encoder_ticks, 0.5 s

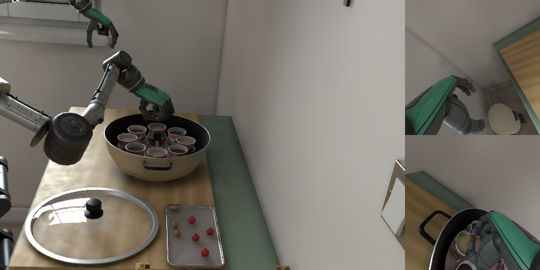R joints 67 30 -60 103 25 -93 72, 581 -85 118, 12 4 -99, 95 -29 10, 2, tips 18 34 106, 18 57 108, 6 45 65, -10 42 58, -22 41 53. L joints 81 88 -60 107 81 -68 21, 504 416 215, 0 0 -100, -100 1 0, 62, tips 15 -8 125, 24 -86 126, 7 -85 125, -10 -41 66, -21 -39 59. Torso joints 237. Base. Camera 147 -1441 744, 36 83 -42, 93 -35 9
2807,2387,1369,3223,2331,989,2873,2,18,34,106,18,57,108,6,45,65,-10,42,58,-22,41,53,2966,3044,1362,3267,2966,1279,2282,62,15,-8,125,24,-86,126,7,-85,125,-10,-41,66,-21,-39,59,237,0,0,2048

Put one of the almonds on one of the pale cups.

2784,2391,1359,3218,2312,1012,2881,5,18,32,106,18,60,109,6,45,65,-10,41,58,-21,41,53,2966,3044,1362,3268,2966,1279,2282,62,15,-9,125,24,-86,126,7,-84,126,-10,-41,65,-22,-39,59,237,0,0,2048
